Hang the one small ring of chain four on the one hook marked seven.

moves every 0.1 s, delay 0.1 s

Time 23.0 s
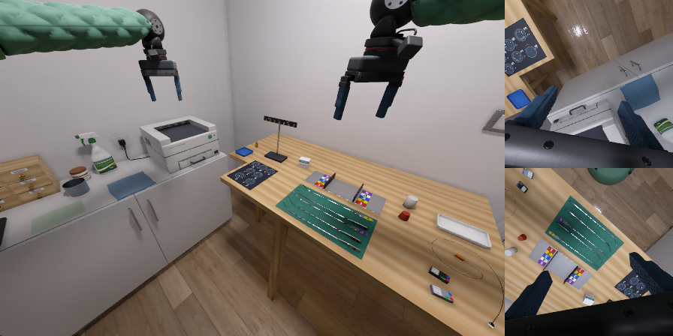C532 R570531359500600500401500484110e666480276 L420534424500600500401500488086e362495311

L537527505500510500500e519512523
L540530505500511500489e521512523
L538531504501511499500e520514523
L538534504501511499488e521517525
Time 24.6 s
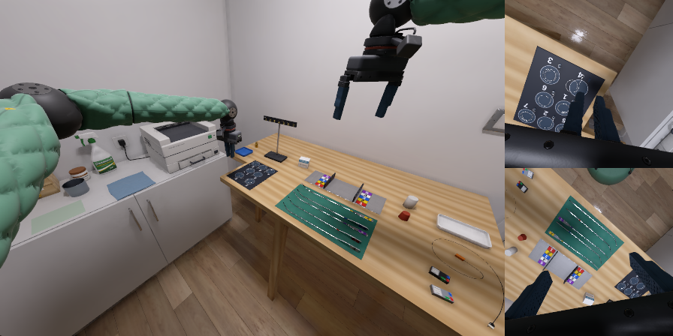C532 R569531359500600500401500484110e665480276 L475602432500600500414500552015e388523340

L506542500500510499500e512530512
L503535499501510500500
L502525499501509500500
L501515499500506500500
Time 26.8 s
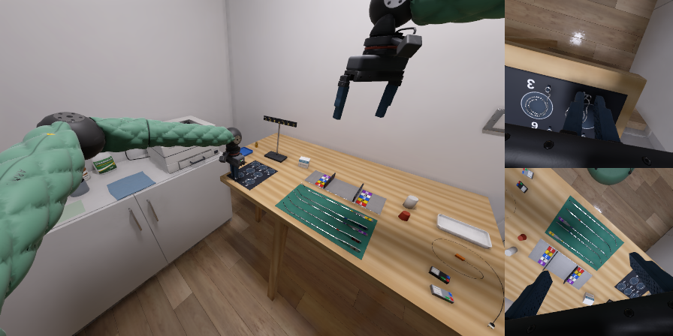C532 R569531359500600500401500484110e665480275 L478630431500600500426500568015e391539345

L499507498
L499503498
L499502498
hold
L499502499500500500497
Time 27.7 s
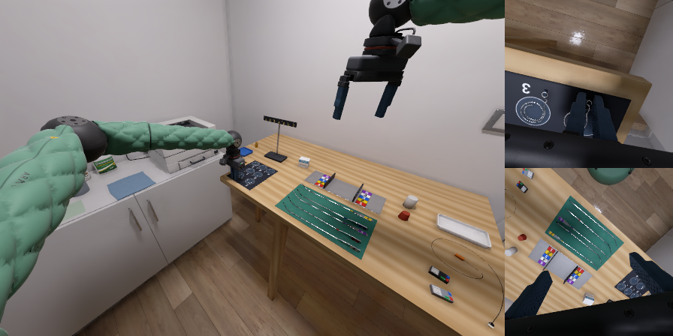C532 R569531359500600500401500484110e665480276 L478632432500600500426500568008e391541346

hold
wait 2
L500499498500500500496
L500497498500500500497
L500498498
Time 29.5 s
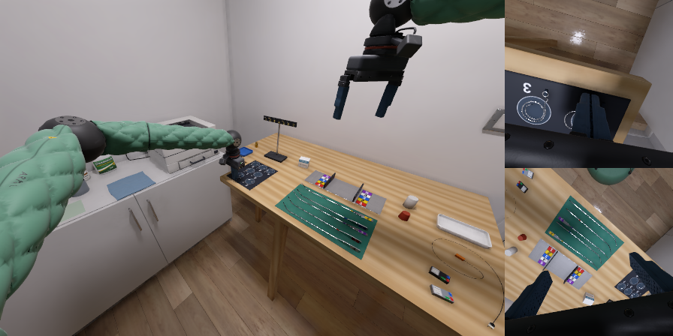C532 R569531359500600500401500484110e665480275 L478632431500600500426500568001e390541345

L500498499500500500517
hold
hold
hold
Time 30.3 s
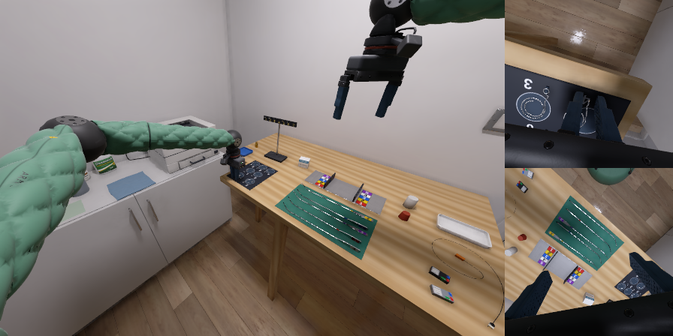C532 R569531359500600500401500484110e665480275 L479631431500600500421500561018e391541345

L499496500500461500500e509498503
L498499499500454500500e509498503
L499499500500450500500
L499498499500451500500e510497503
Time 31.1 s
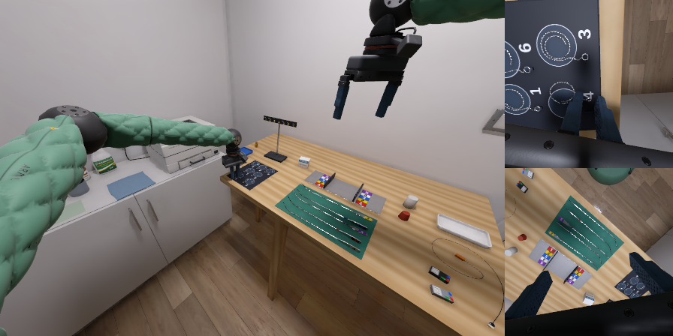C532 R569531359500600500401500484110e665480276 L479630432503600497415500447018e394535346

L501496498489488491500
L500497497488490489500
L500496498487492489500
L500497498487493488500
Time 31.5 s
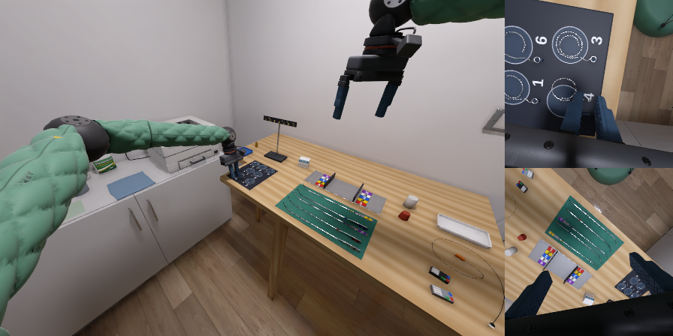C532 R569531359500600500401500484110e665480276 L479630431518597481426500433018e392541346

L501497498487494487500
L500497498487496486500
L501498497487497486500e508531504
L500498497487498486500
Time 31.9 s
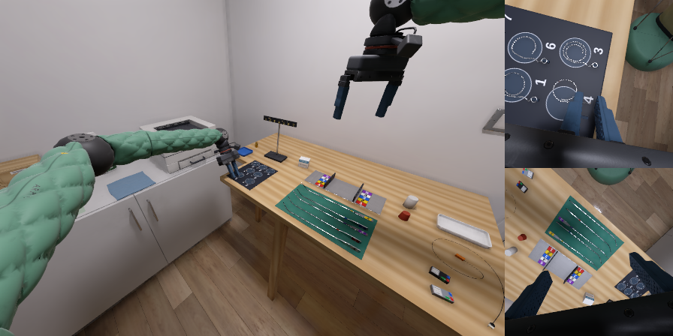C532 R569531359500600500401500484110e665480275 L480629431538586465432500427018e390552346

L500498498488499486500
L500500498490500489500
L500500498492500491500
L500499498495500494500
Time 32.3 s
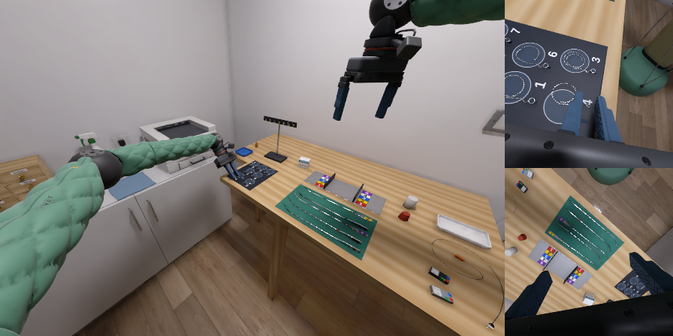C532 R569532359500600500401500484110e665480275 L480630431553570452433500426018e392564347

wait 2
L499498499
hold
L499499499
L500501499
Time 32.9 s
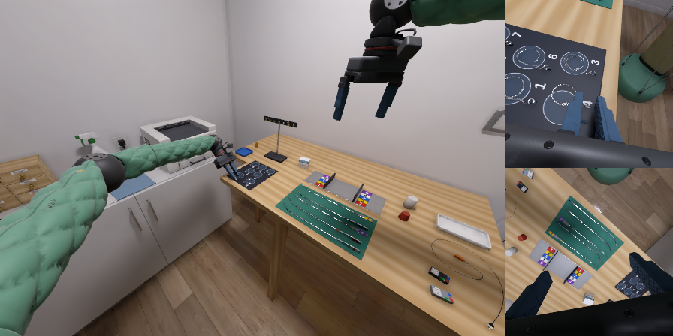C532 R569532359500600500401500484110e665480275 L480629431555567450433500426018e393567347

L500502498
hold
L499499499
L499499499500500500489
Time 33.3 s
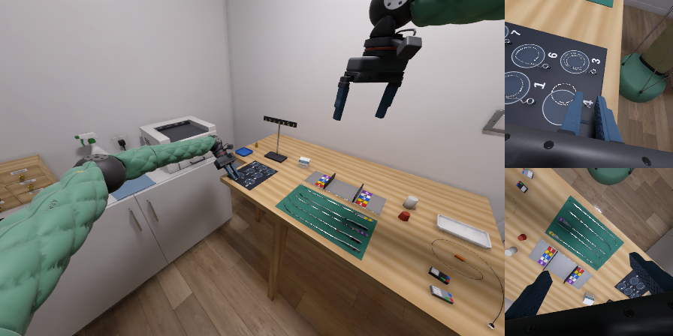C532 R569532359500600500401500484110e665480275 L480631431555567450433500426018e393568347

hold
hold
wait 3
L499494498
L499488498
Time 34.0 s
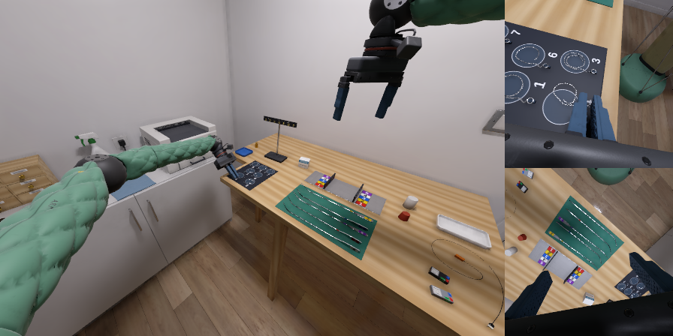C532 R569532359500600500401500484110e665480275 L480631431555567450433500426008e393568347

L500479499501496501500e502490502
L501470500501492501500e496486500
L501459500501488502500e488492496
L503453500500484503500
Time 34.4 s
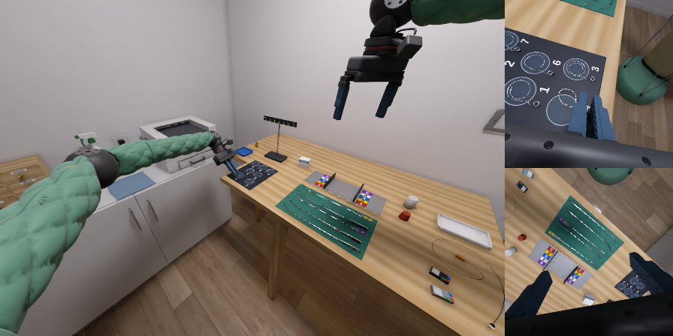C532 R569531359500600500401500484110e665480275 L481622431557568454437500422008e389562346

L505449502500482502500
L508448504501482502500
L513449506501482503500e498472498
L517451507500483503500e505470500
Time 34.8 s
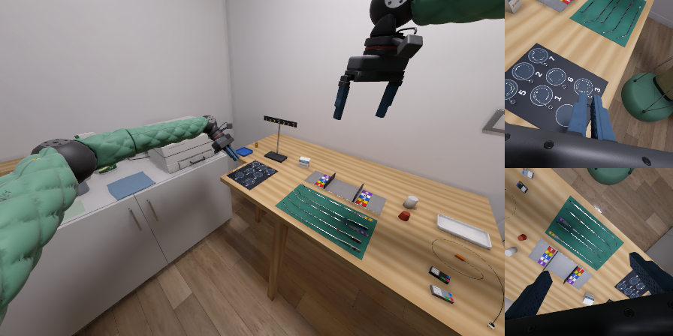C532 R569531359500600500401500484110e665480275 L484601432564570470459498409008e380553341

L522453508500482502500e510470502
L527456511500482502500e517471504
L532460513499482502500e525472507
L536465515499481502500e531473509
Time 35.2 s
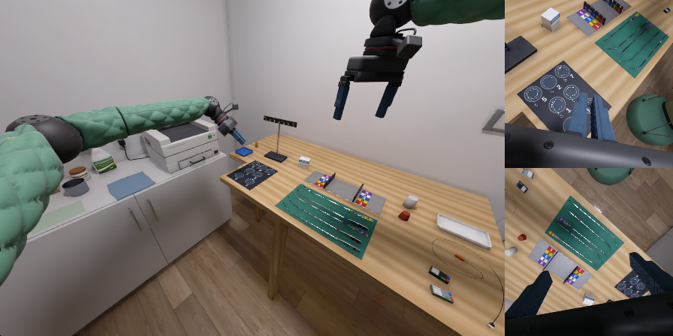C532 R569531359500600500401500484110e665480276 L493581437567573488485497401008e381537340

L538471517499481503500e536476510
L541476518500482503500e542477511
L543482518500483502500e546480511
L543485519499482502500e550483511
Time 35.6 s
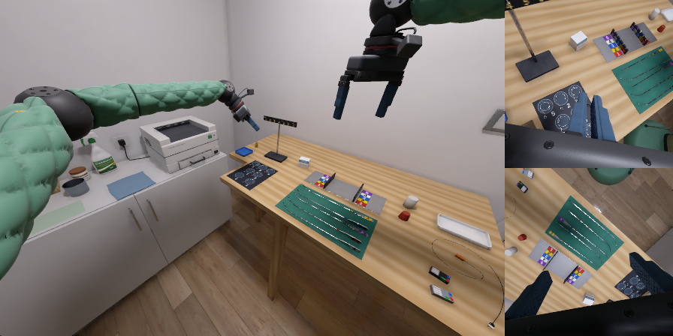C532 R569531359500600500401500484110e665480275 L511568445565576505514495401008e394523343

L544488520499481503500e556485511
L544491521499481503500e561488510
L543496522499482502500e565493510
L542498523499482502500e567498508
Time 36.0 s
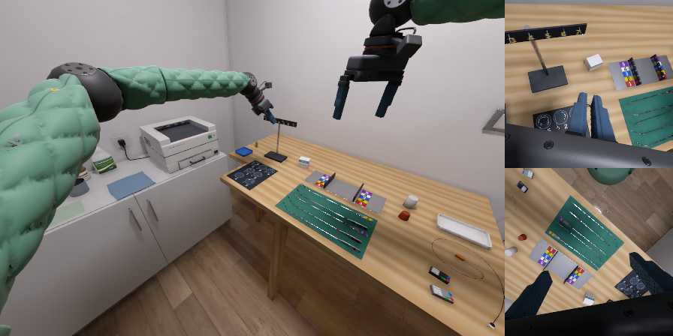C532 R569531359500600500401500485110e665480275 L530563454558579520541493409008e415513346

L536500521498482502500e565502506
L531502520498482502500e564504502
L522503516499483501500e561497498
L515503511499485501500e565486491
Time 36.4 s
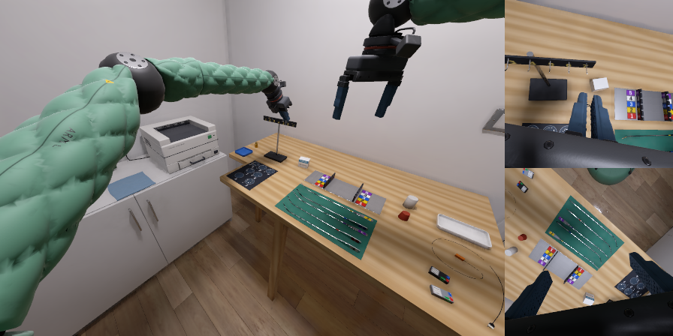C532 R569531359500600500401500485110e664479275 L547564465549581532564492424008e440510347

L508500508499488501500e560489489
L505498505500491501500e547499493
L501499503500495501500e531509499
hold
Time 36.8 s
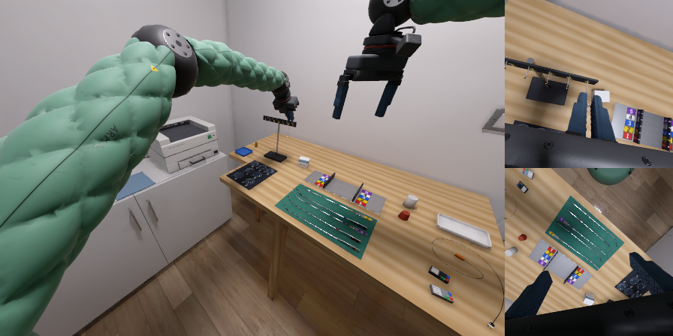C532 R568531359500600500401500485110e663479276 L552565469541582539577491437008e460500341

hold
hold
hold
hold
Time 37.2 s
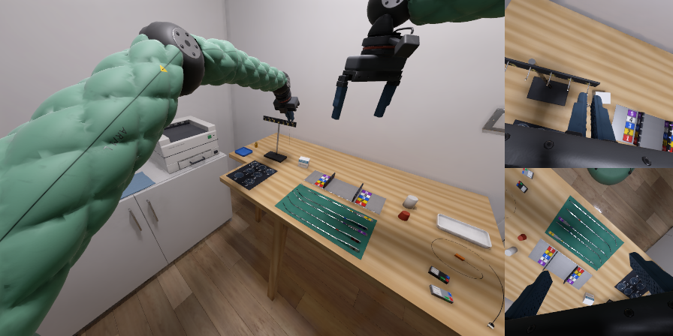C532 R568531359500600500401500485110e663479276 L552566470540583539578491438008e463500340

hold
L499497497
hold
hold
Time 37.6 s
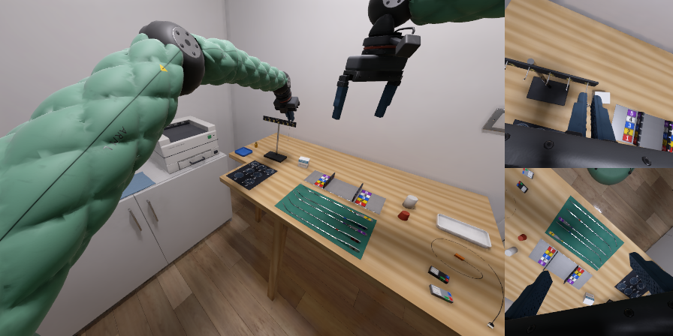C532 R568531359500600500401500484110e663479276 L552565470540583539578491438008e462499340

hold
hold
hold
hold
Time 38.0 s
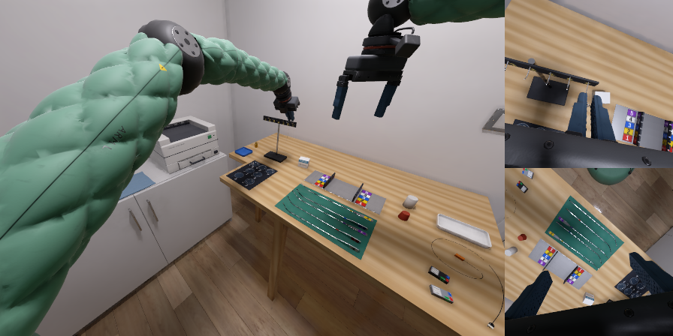C532 R568531359500600500401500484110e664479276 L552565470540583539578491438008e463499340

hold
hold
hold
hold
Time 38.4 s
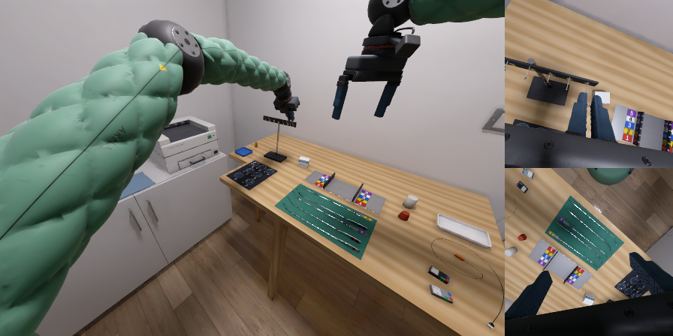C532 R568531359500600500401500484110e663479276 L552565470540583539578491438008e462499340

hold
hold
hold
hold
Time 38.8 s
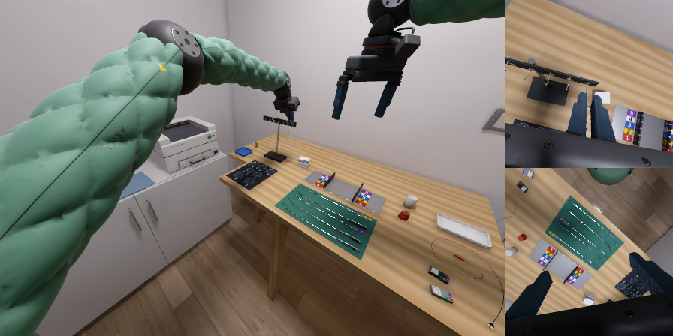C532 R568531359500600500401500484110e663479276 L552565470540583539578491438008e462499340

hold
hold
hold
hold
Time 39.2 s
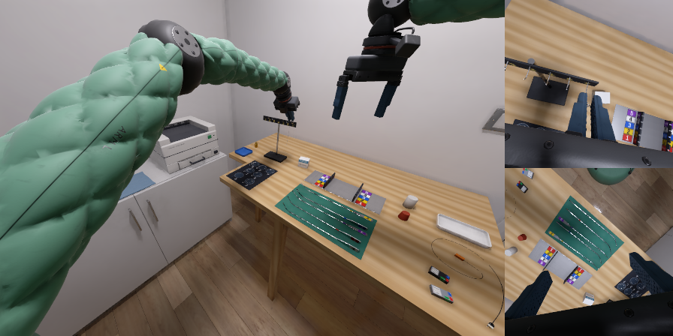C532 R568531359500600500401500484110e663479276 L552565470540583539578491438008e462499340

hold
hold
hold
hold
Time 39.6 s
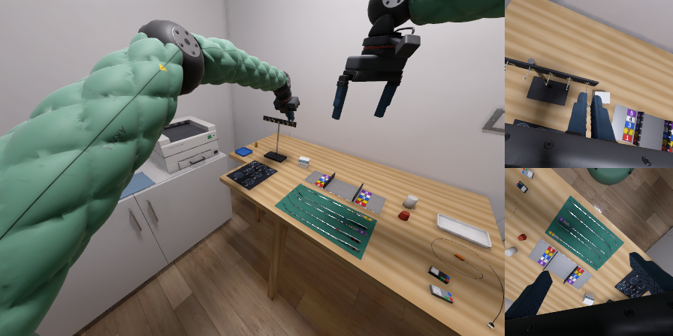C532 R568531359500600500401500484110e663479276 L552565470540583539578491438008e462499340

hold
hold
hold
hold
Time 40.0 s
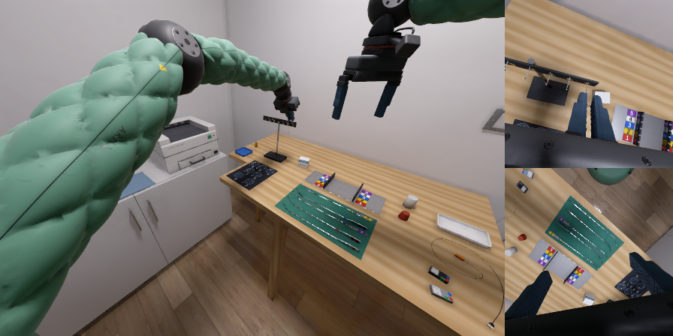C532 R568531359500600500401500484110e663479276 L552565470540583539578491438008e462499340

hold
hold
hold
hold
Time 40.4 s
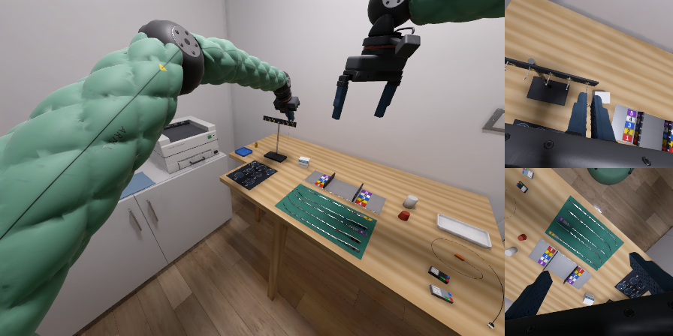C532 R568531359500600500401500484110e663479276 L552565470540583539578491438008e462499340

hold
hold
hold
hold
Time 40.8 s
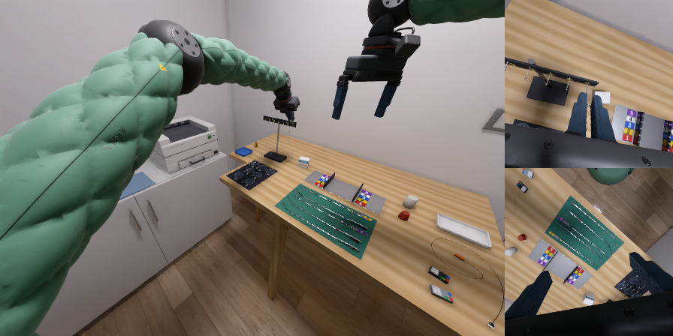C532 R568531359500600500401500484110e663479276 L552565470540583539578491438008e462499340

hold
hold
hold
hold
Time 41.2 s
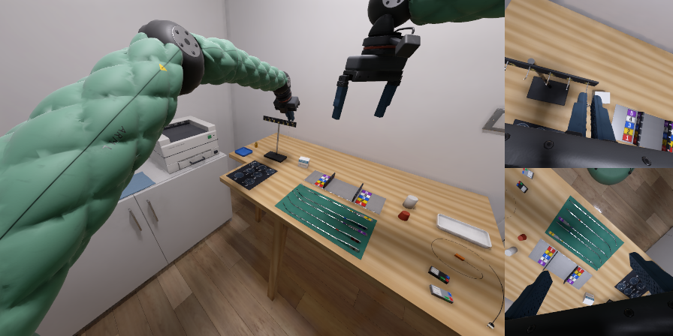C532 R568531359500600500401500484110e663479276 L552565470540583539578491438008e462499340

hold
hold
hold
hold
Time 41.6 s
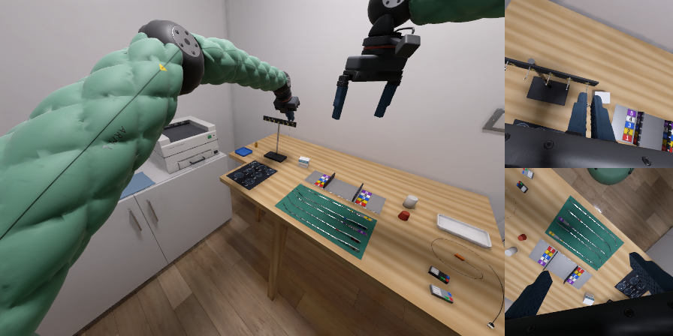C532 R568531359500600500401500484110e663479276 L552565470540583539578491438008e462499340

hold
hold
hold
hold
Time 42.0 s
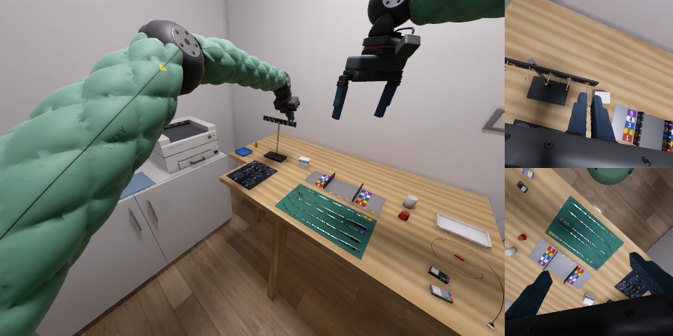C532 R568531359500600500401500484110e663479276 L552565470540583539578491438008e462499340

hold
hold
hold
L499502500501501500500
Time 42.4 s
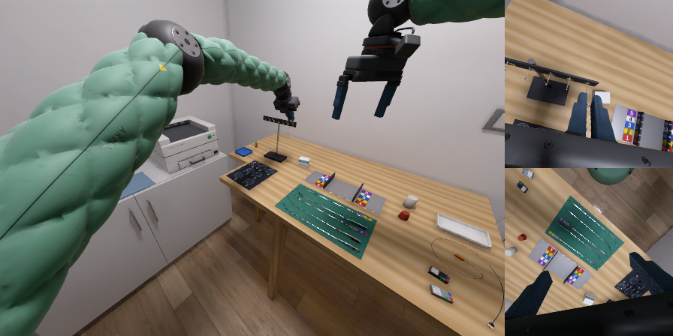C532 R568531359500600500401500484110e663479276 L552565470540583539578491438008e462499340

L500506502502502500500
L501508503503503501500e505528511
L502507503504504501500e504529512
L502504503503504500500e505527510
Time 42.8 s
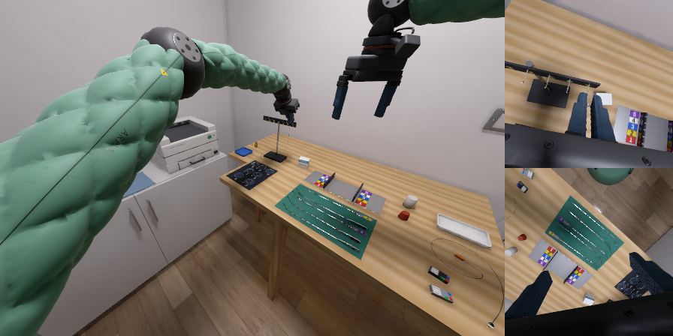C532 R568531359500600500401500485110e663479276 L553568471541582540576494436008e462502342

L502501501502503500500e507524509
Le508520507
hold
L499497498501500500500
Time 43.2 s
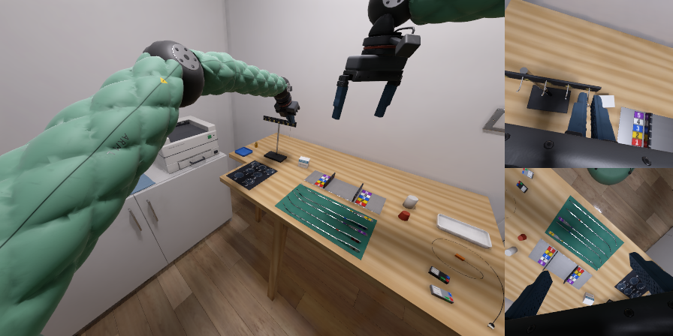C532 R568531359500600500401500484110e664479275 L554570472542581541573496432008e461506343

hold
hold
hold
hold
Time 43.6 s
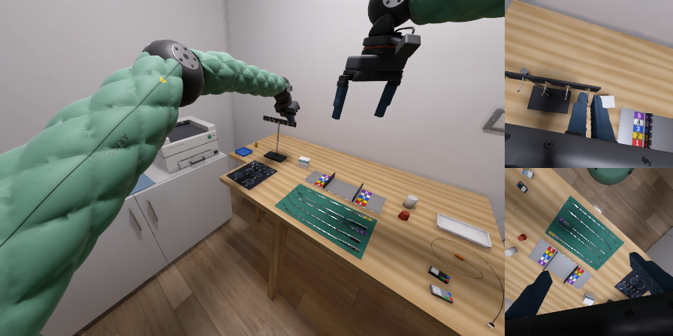C532 R568531359500600500401500484110e663479276 L554569472542581541573496432008e461505344

L498499499
hold
hold
hold
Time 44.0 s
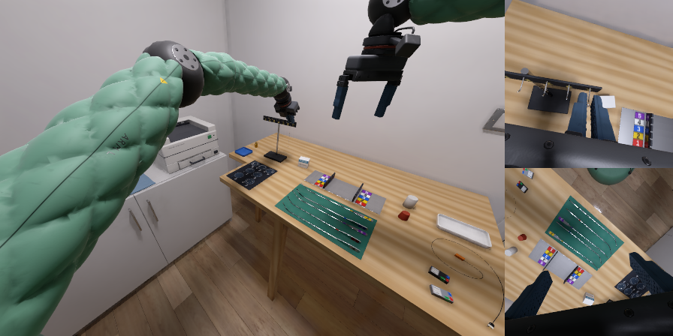C532 R568531359500600500401500484110e663479276 L554570473542581541573496432008e461506344

hold
hold
hold
hold
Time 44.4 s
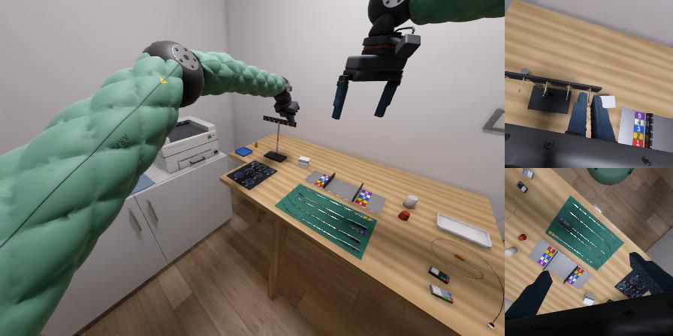C532 R568531359500600500401500484110e663479276 L554570473542581541573496432008e461506344

hold
hold
hold
hold
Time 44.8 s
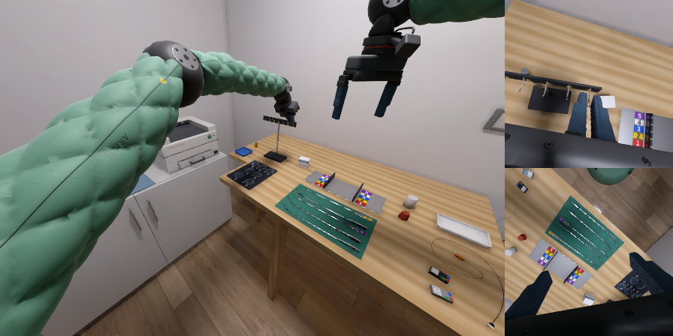C532 R568531359500600500401500484110e663479276 L554570473542581541573496432008e461506344

hold
hold
hold
hold
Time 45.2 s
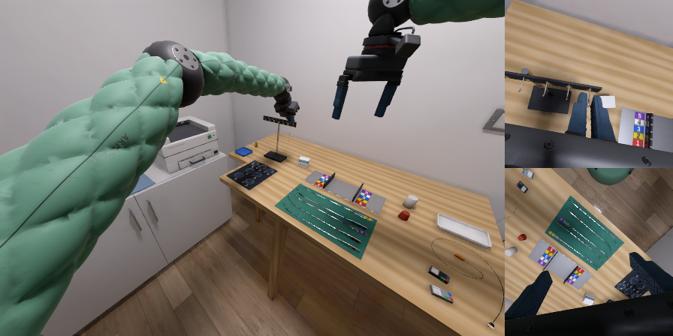C532 R568531359500600500401500484110e663479276 L554570473542581541573496432008e461506344

hold
hold
hold
hold
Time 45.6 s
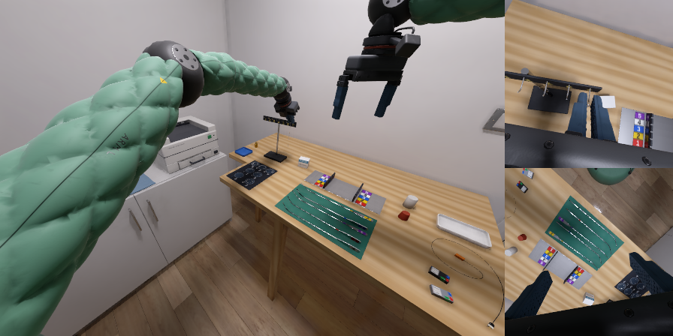C532 R568531359500600500401500484110e663479276 L554570473542581541573496432008e461506344

hold
hold
hold
hold
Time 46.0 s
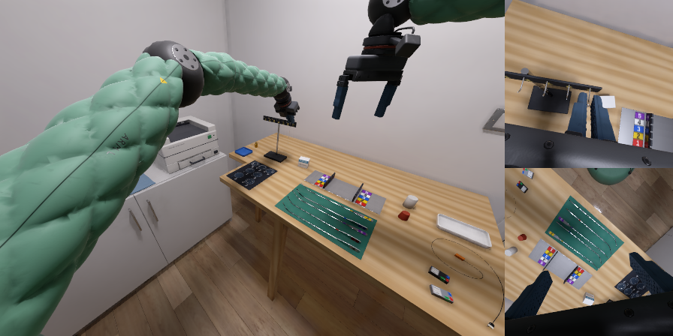C532 R568531359500600500401500484110e663479276 L554570473542581541573496432008e461506344

hold
hold
hold
hold
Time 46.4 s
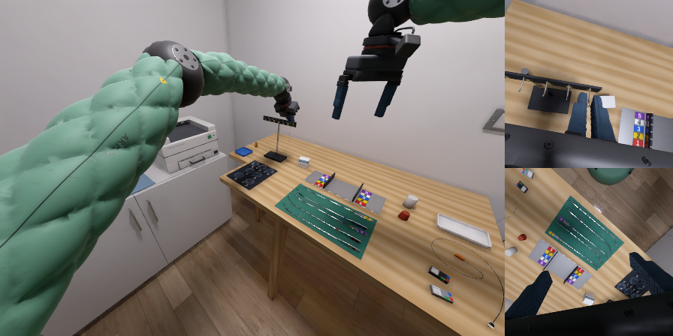C532 R568531359500600500401500484110e663479276 L554570473542581541573496432008e461506344

hold
hold
hold
hold
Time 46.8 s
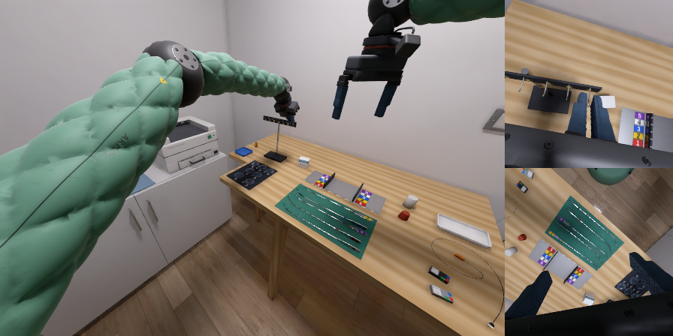C532 R568531359500600500401500484110e663479276 L554570473542581541573496432008e461506344

hold
hold
hold
L500498499
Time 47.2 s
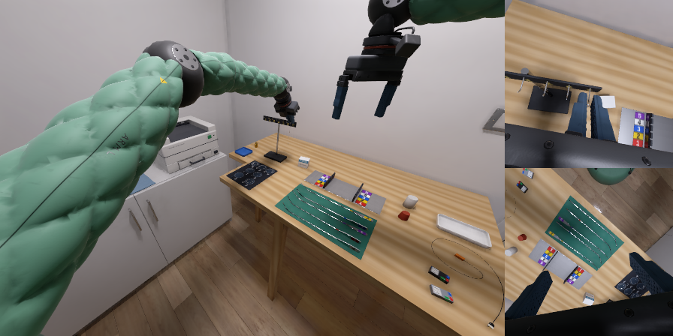C532 R568531359500600500401500484110e663479276 L554570473542581541573496432008e461506344

L502498500e510524508
L502499500e509526509
L500501501e509526509
L501502500e510524507
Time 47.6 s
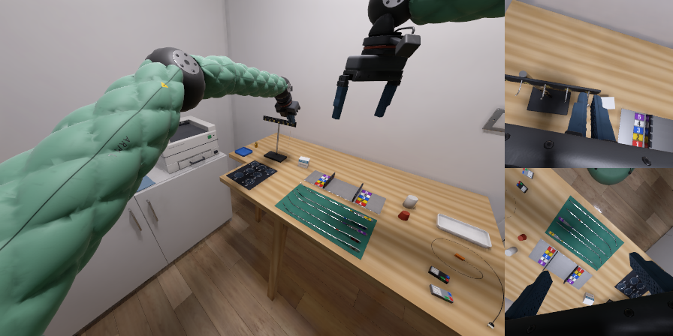C532 R568531359500600500401500484110e663479276 L555570473542581541573497432008e460508345

L501500500e511524507
hold
hold
L499498498
